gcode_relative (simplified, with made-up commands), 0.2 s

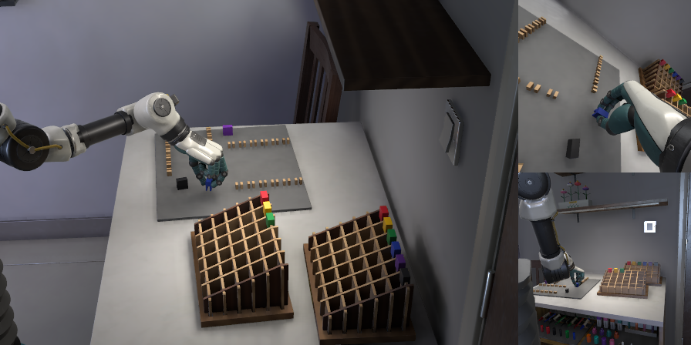R 546 -410 48, 3 -4 -100, 59 -80 5, 9, tips 15 34 124, 23 58 126, 6 58 125, -10 41 61, -21 40 56. Base. Camera -560 -1582 1067, 63 57 -53, 67 -74 -1

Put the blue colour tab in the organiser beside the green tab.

G91 G1 X0.4 Y0.4 Z18.1 A0.0 B0.0 C0.0 S0.0
M100 (ring) 0.0 0.0 -1.5
M100 (little) -0.4 -0.1 -1.6
